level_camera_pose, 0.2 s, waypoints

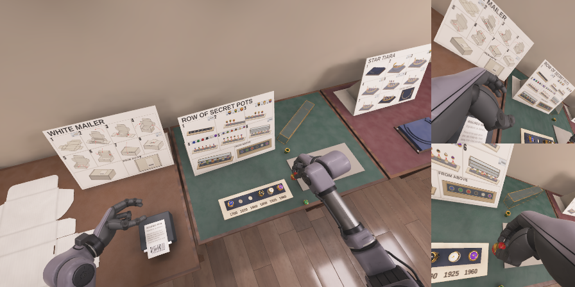R 330 762 293, -15 96 -25, 18 28 94, 11, tips 15 34 124, 22 61 125, 5 60 125, -12 43 56, -28 41 51. L -248 669 129, 87 34 36, 48 -39 -79, 50, tips 15 -14 124, 23 -79 125, 5 -79 126, -11 -41 66, -27 -38 59. Base. Head -17 60. Camera 877, 0 87 50, 100 0 0
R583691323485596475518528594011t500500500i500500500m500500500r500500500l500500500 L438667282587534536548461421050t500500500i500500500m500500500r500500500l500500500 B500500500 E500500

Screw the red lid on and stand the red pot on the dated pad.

R570688325476591465493534594000t502515495i499493498m500492497 L435670291589526538546449427050m500501500r500500499
